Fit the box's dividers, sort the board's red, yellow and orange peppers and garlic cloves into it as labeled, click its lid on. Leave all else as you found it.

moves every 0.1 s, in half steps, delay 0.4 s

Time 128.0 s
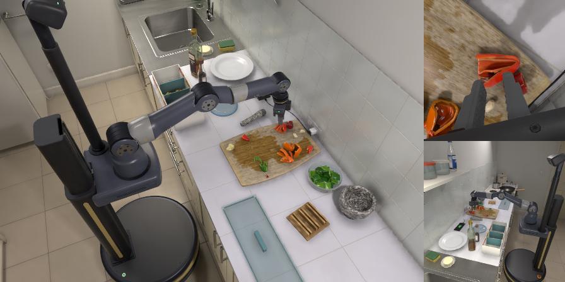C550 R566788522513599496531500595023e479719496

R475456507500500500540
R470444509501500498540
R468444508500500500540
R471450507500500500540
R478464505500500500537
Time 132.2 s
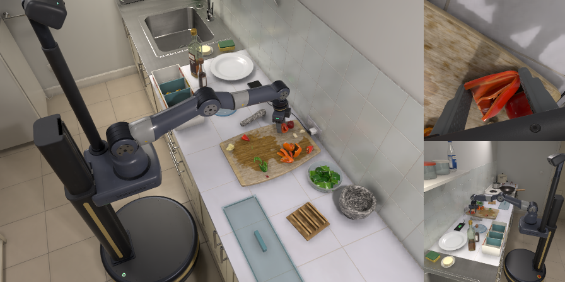C550 R568800523514599498540496592058e481726496

R487434501500500500506
R485430500500500500506
R492456499500500500506
R496488498500500500506
R499500497500500500506
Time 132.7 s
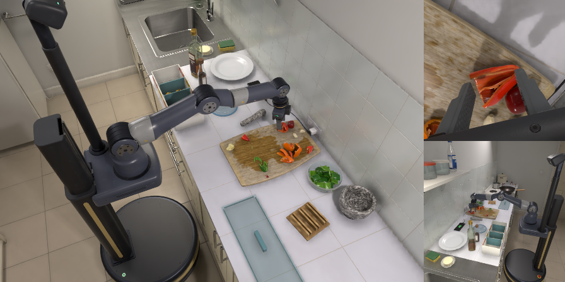C550 R567793523514599498540496592050e480721496

R498498499500500500506
R498498499500500500506
R498500499500500500506
R498498499500500500506
R498498499500500500506
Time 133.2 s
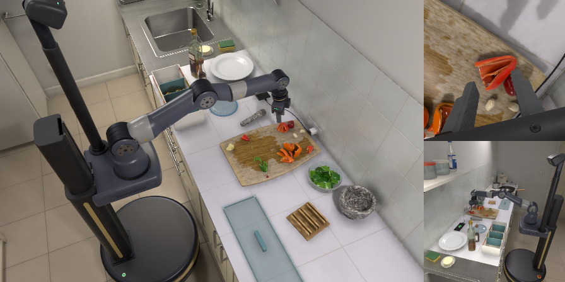C550 R566784523514599498540496592038e478715496

R494494499500500500540
R487482501500500500540
R478466505500500500540
R470456509500500500540
R470454509500500500540
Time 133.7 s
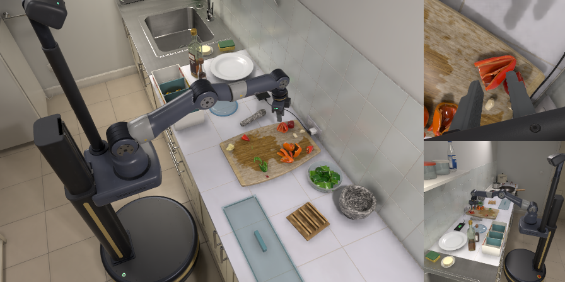C550 R566784524514599498540496592030e478716496

R473460506
R481472503
R491486500
R496496500
hold
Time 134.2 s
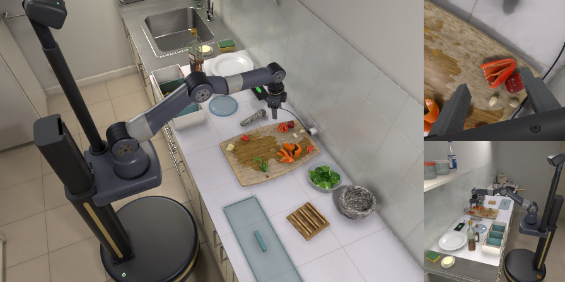C550 R560776526514599498540496592066e473705496

hold
R499498497
hold
hold
R506508496501494498496
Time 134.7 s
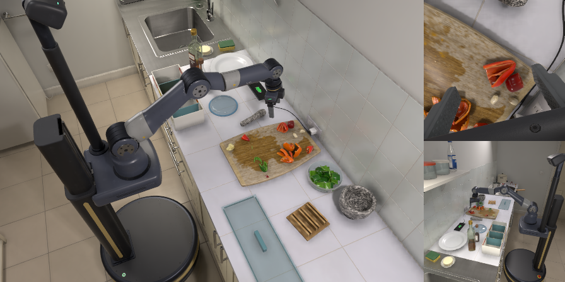C550 R558773526514599498540496592088e471702496

R514518493499488497500
R524532491499480497496
R531542490499474497495
R533548489500472496500
R531550490500474496500
R525554493499484497500
R517558497
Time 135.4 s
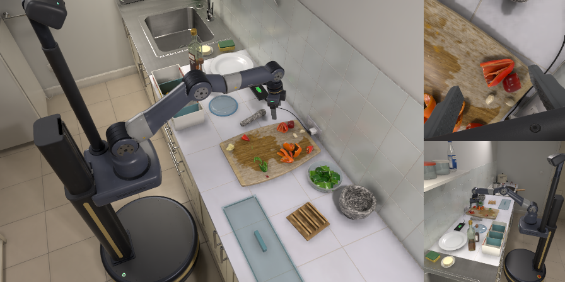C550 R561777525515599499532496595081e473705496

R512552499
R507538499501500498500
R505530498
R503524499
R501518498
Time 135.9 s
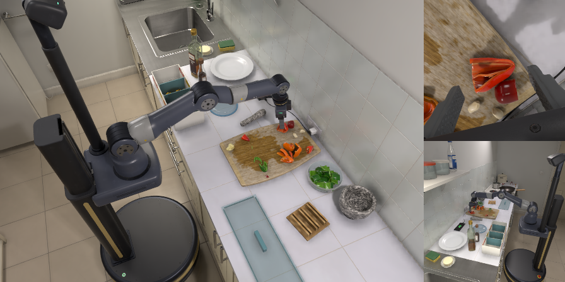C550 R569793524517599501514497599079e480721495

R500512500
hold
hold
R498500499
R498496499
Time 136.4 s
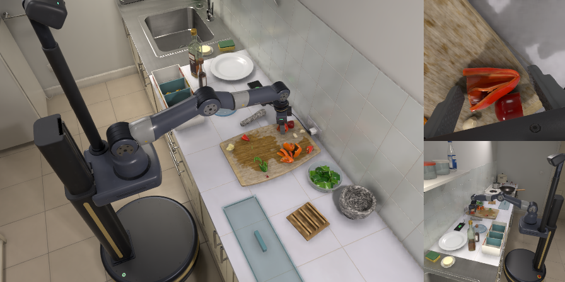C550 R570800524518598501514496599079e481725495

hold
hold
hold
R499498497500500500496
hold
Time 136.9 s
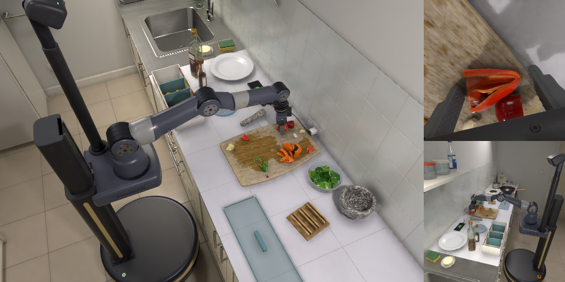C550 R570800524518598501514497599079e481725495

R498498499
R498496499500500500496
hold
R498498499500500500496
hold
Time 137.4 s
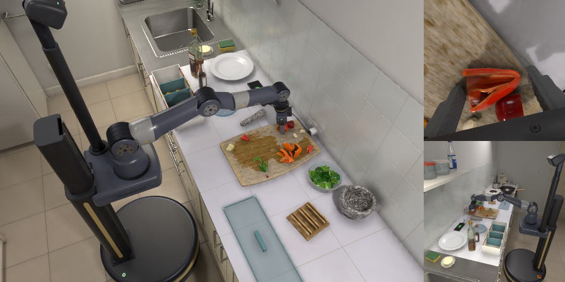C550 R570800523518598501514497599075e481725495

R498498499500500500496
hold
R496500498500500500496
hold
R498502499500500500496
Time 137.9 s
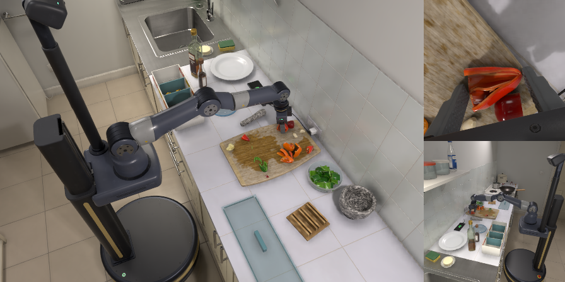C550 R570800524518598501514497599065e481726495

hold
R498502499500500500496
R498502499
R498504499
R498504499500500500496
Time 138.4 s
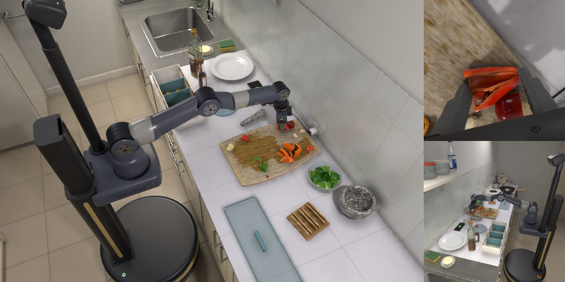C550 R570799524518598501514497599058e481725495

hold
R498502499500500500506
R496488498500500500506
R495470498
R488450497500500500496
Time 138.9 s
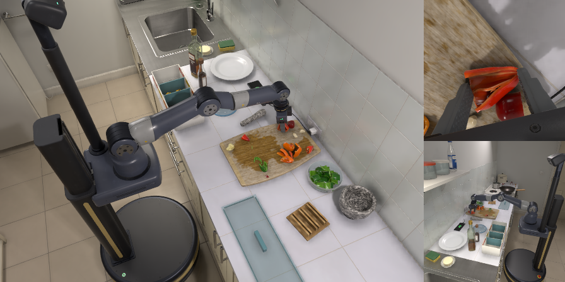C550 R570799524518598501514496599055e481725495

R488452497
R492474499500500500496
hold
R498498499500500500496
hold
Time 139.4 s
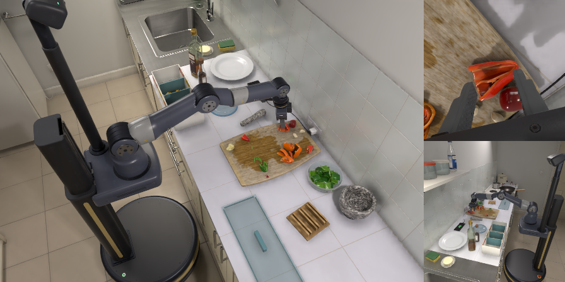C550 R569792523518598501514496599046e480720495

R498498499500500500496
hold
R495492498500500500540
R487478499500500500540
R480464500500500500540
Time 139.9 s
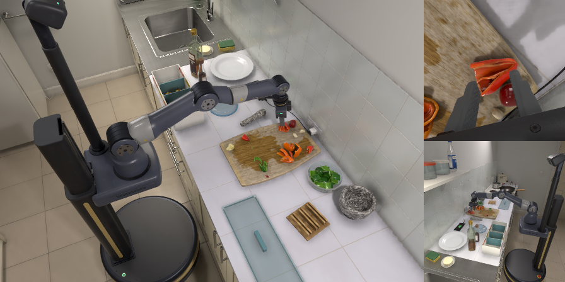C550 R569790524518598501514496599034e479717495

R474456499500500500540
R470450498500500500538
R470446500
R473452501
R478460501
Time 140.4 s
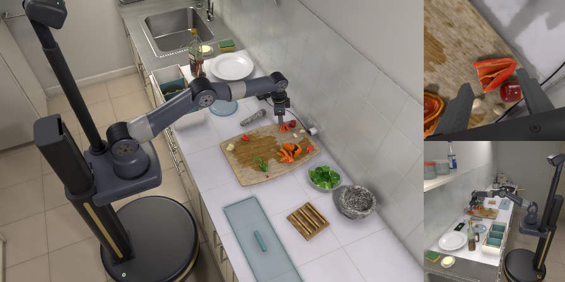C550 R565784524518598501514496599063e476709495

R483472499
R490486498
R496496498
hold
hold
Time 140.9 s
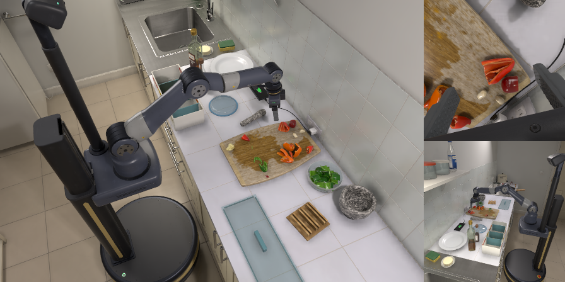C550 R559773524518598501514496599092e471699494

hold
R501502498500492500496
R502504495501484498500
R505506493499476497496
R506506492499470497500
R509508491500464496496
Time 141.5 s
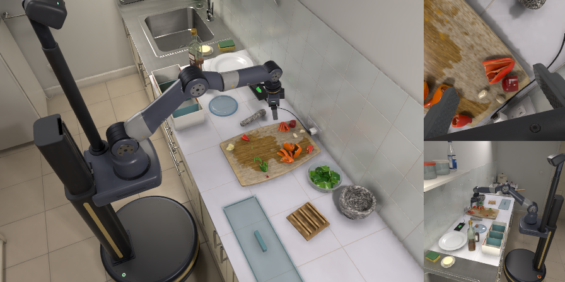C550 R559772524518598501514496599092e470698494

R509508489502462496500
R509508491500462496496
R508510492500464496500
R508510492499464497496
R509510491499462497500
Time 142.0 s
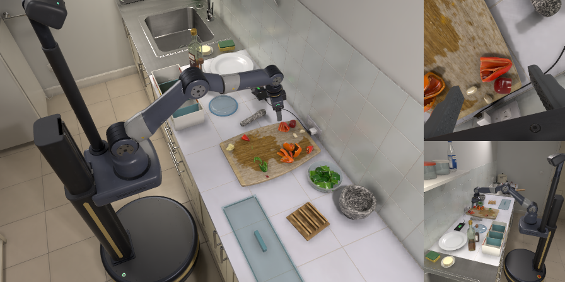C550 R561775523519598506487497599080e471698492

R509508491500462496496
R507508490502462496500
R507510490502464496497
R509510491500462496500
R508508492500462496500
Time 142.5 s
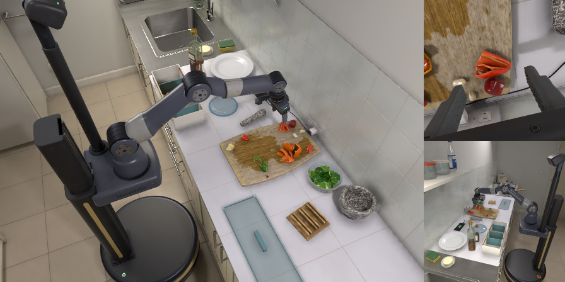C550 R564778521519597513453498588068e473700489

R506508492499464497500
R507510490499464497500
R506510492500462496500
R506510492502462496500
R505508493502466496500
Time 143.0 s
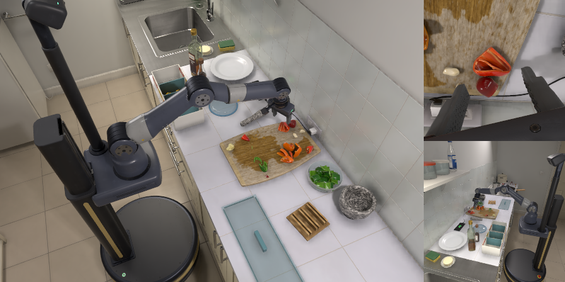C550 R566780519517597519425499566065e475703486

R504510495499466497500
R503512497499468497500
R505526498501476498500
R509540500501484498500
R507546505
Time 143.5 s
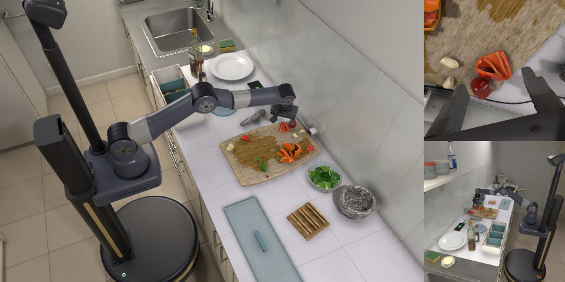C550 R568784517512596525407502537065e479709484

R504546511
R503540512
R502534510
R500524504
R499516502
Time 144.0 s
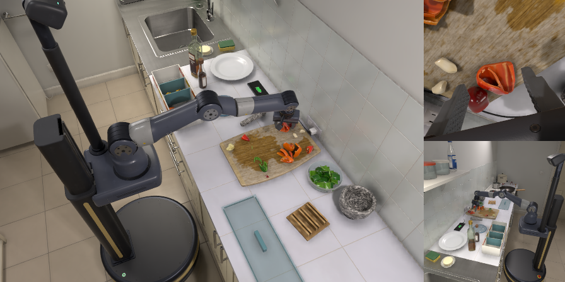C550 R570794518509596526402503522065e483721485

hold
hold
R500500500
R500498500
hold
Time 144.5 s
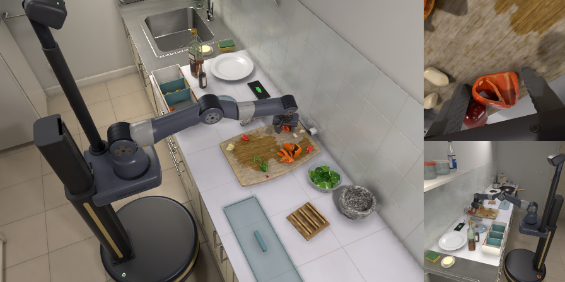C550 R570800519509596526402503522065e484726485

R498496499501500498495
hold
hold
R498498499500500500495
hold
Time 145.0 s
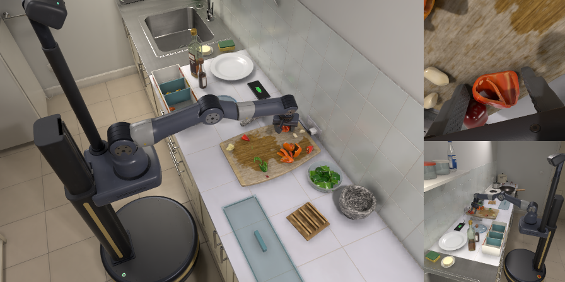C550 R571800519509596526402503522065e484727486

R498500499500500500495
hold
R498498499500500500495
hold
R498498499500500500495
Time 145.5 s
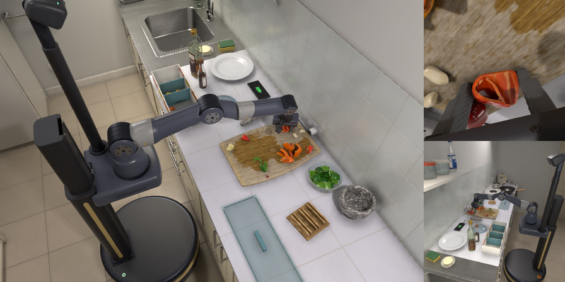C550 R571800519509596526402503521052e484726486

R499496497
R497482497500500500505
R494464493
R493444486
R490434478
R489424475
R489422475
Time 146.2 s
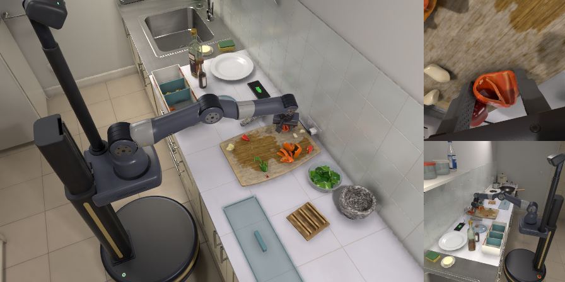C550 R571797519509596526402503521049e484725485

R489436480
R493456486
R497476492
R497490497
hold
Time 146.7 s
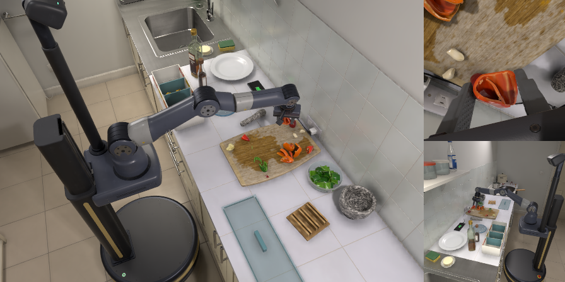C550 R569779514509596526402503522049e481713482

hold
R482498512499496497500
R463496525497492497500
R436492540495486498500
R416494552495482498500
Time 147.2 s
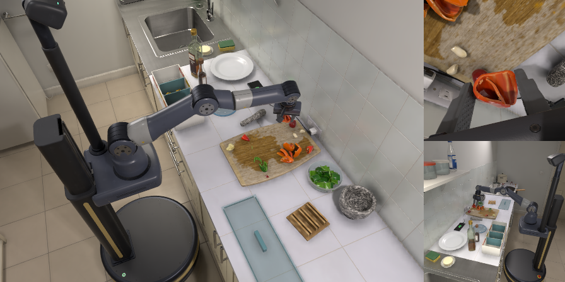C550 R568775512509596526402503521049e480710481

R400494563493480497500
R396492567493480497500
R392492570494480499500
R390492570494478499500
R390492571493476497500
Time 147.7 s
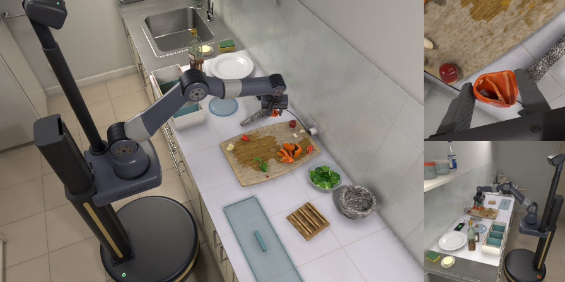C550 R553774523509597524401506510049e471695485

R390494571493476497500
R390494571494476499500
R393494569494478499500
R390492570494478499500
R390492570494478499500
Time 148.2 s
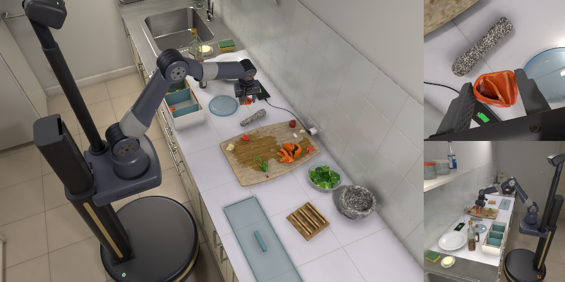C550 R524772542507598519401509489049e453679494

R392492570494478499500
R393494569494478499500
R393492569494476499500
R393494569495476502500
R393494569495478502500
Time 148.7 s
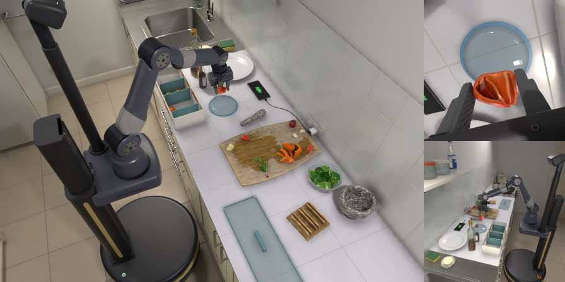C550 R495771562505599513406509468049e438672502

R393494569495478502500
R393494569496476500500
R393496569494476499500
R393498568495476502500
R393504569495476502500
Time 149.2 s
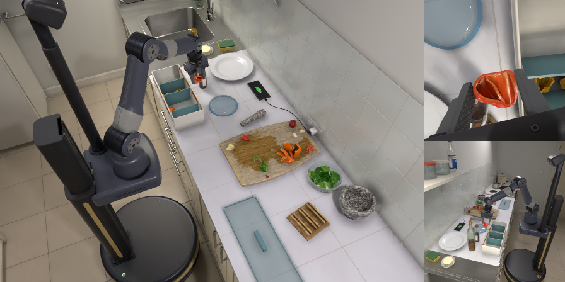C550 R466769581503600508415507448049e426671511

R398512566495474502500
R404522563495474502500
R432544544497482503500
R460566526499490502500
R482584512
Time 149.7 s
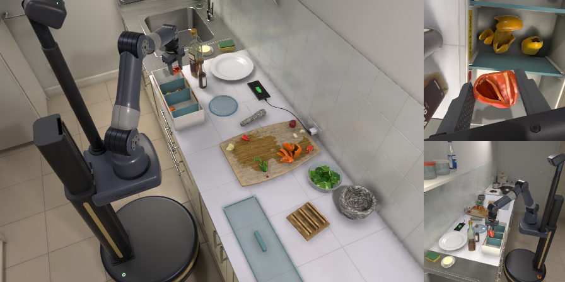C550 R437770601502600503429503429049e415675522

R493588506500498500500
R498580504
R500564504
R499550502
R499538502
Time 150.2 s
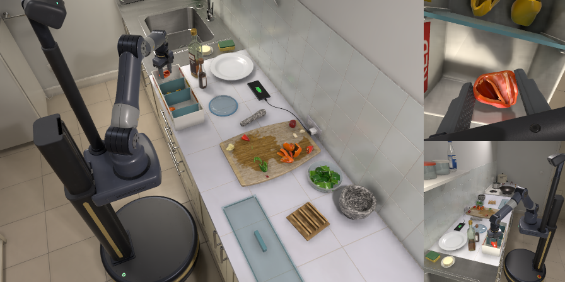C550 R423787610500600500438500421049e409686535

R498522499
hold
hold
R499498497500500500505
hold
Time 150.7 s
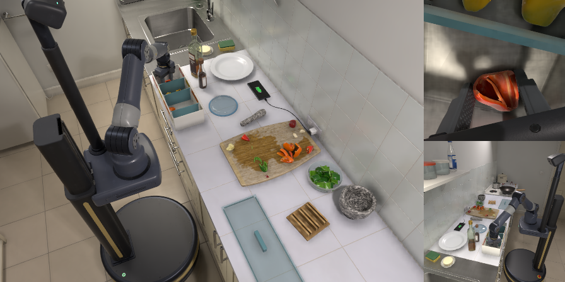C550 R423802611500600500439500421049e410695541

hold
R502498496
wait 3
R501498498500500500511
hold
hold
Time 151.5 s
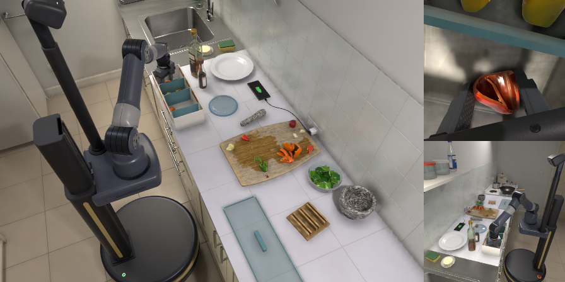C550 R423802611500600500439500421048e410695541

hold
R499488497
R499470497
R499450497
R499432497
R502418496
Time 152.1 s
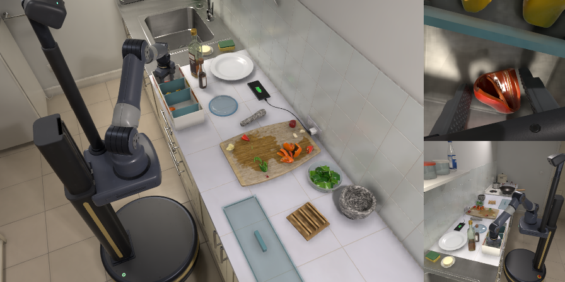C550 R423802611500600499439500421059e410695541

R502404495
R512410488500508500500
R529432478501520498500
R552454462502532496500
R574472447501544494500
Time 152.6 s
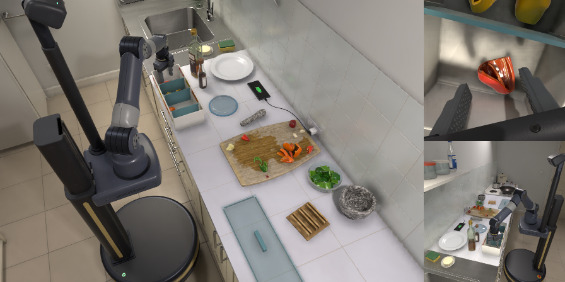C550 R423785611500600500439500421059e409686535

R589484437501552494500
R596492431502552495500
R601494429502552495500
R601496429502554495500
R599500435505554493500
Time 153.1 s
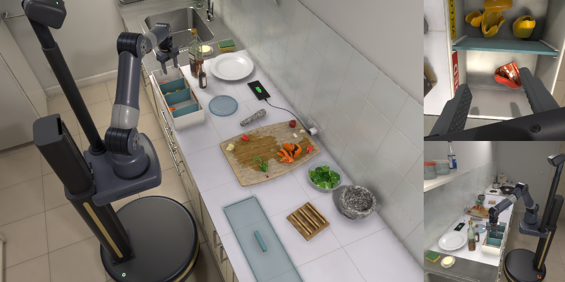C550 R434771603503600500422503437059e413679527

R596500436505552493500
R600500433503552493500
R604500433505552493500
R605500431508550492500
R608500430508552492500
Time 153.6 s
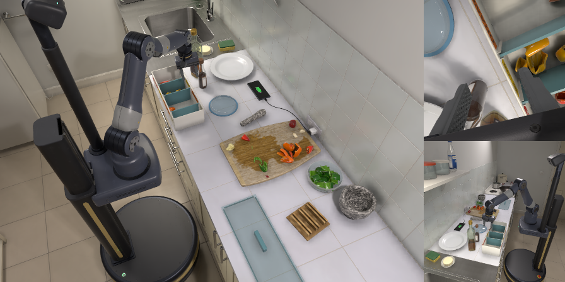C550 R461771585508600500402508483059e422673517

R607500432508554492500
R609500432508554492500
R608496434510552493500
R605496435510550491500
R604498434510550491500
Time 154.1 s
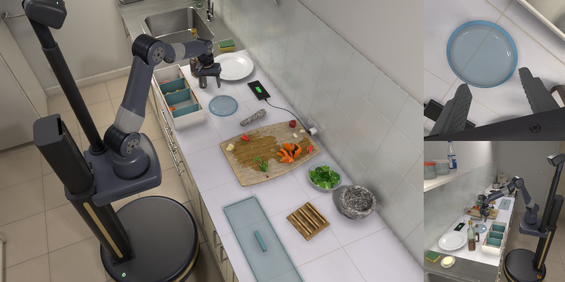C550 R489771567514599500406513532059e433673509

R603498436512552492500
R605498437514552493500
R599498439514550493500
R600498437514550493500
R603500436514548493500
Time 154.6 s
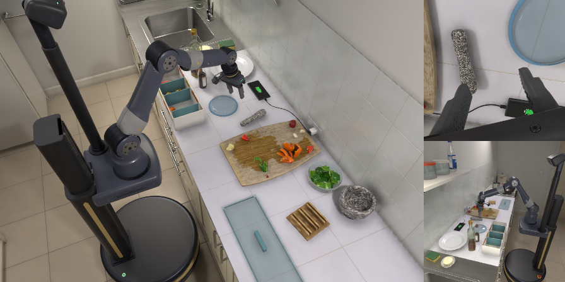C550 R521771548521598500437513577059e448678501

R596502442512544492500
R582502449512542492500
R564500459511536494500
R543500471509526495500
R528500482506516496500
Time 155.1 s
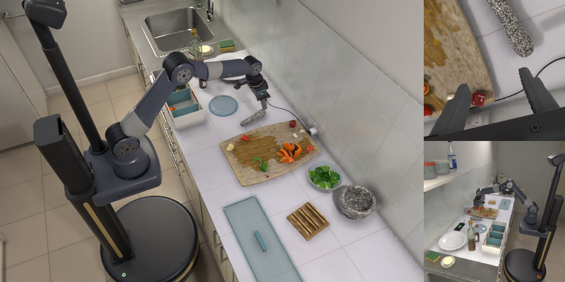C550 R547771533526596502476505597059e459686496

hold
hold
hold
R498498499
hold
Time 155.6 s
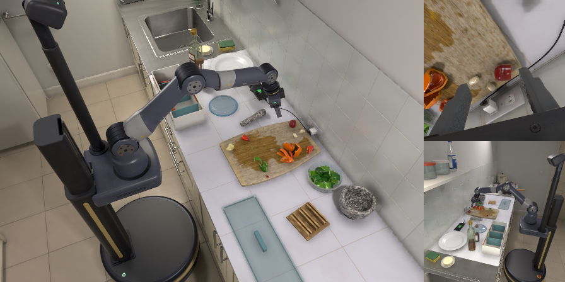C550 R563772523531595502505497600059e468694493

hold
R497498501
hold
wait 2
R509510500499504497496
R523522503497508492500
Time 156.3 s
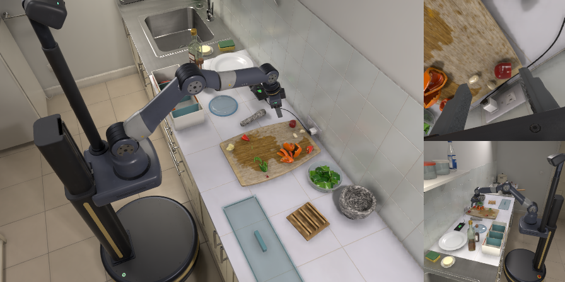C550 R563772524531595502505496600059e468694493

R540536509495514487496
R551546509494518484496
R551554507495516487496
R544556504498512490496
R535552500499506493496
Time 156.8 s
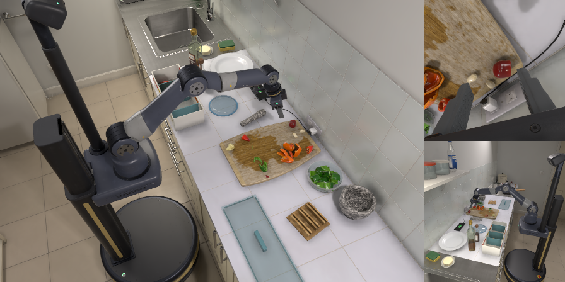C550 R567776524535594499509498600054e469697494

R526548496
R520540494
R518534495
R514526498
R511524496
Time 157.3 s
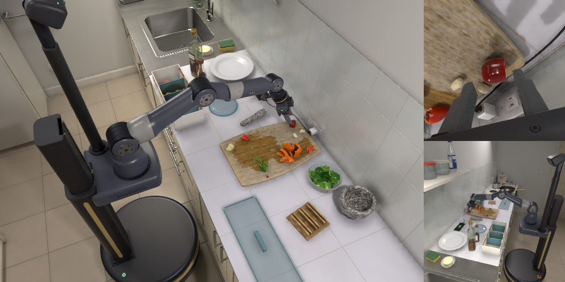C550 R579790526542590491520500598046e477716499

hold
hold
R498496499
R498500499500500500496
hold
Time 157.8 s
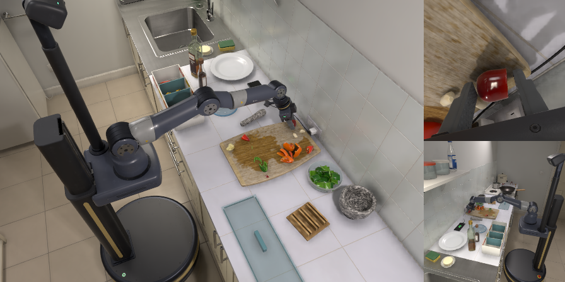C550 R583799525543590491520500598046e480729499

R499498497500500500496
R499496497500500500496
hold
R498498499501500498496
hold
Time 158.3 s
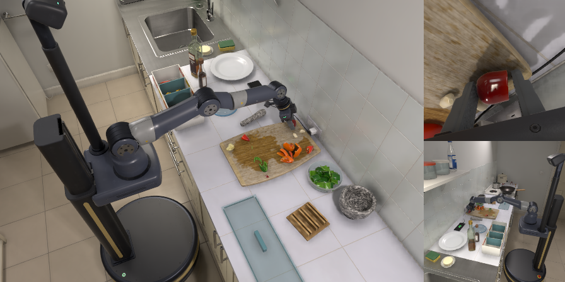C550 R583799525543590491520500598041e480729499

R498498499500500500496
hold
R496502498500500500496
hold
R496502498500500500496
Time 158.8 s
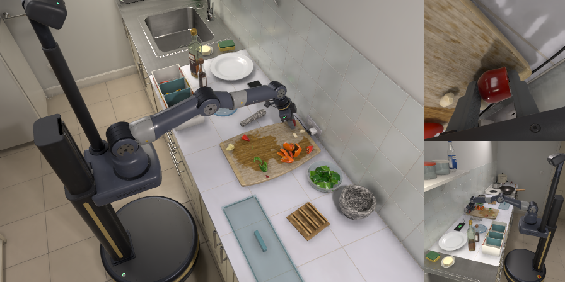C550 R583799525543590491520500598033e480728499

R496498498
R494484499499500502506
R487464499
R475444502
R463434503
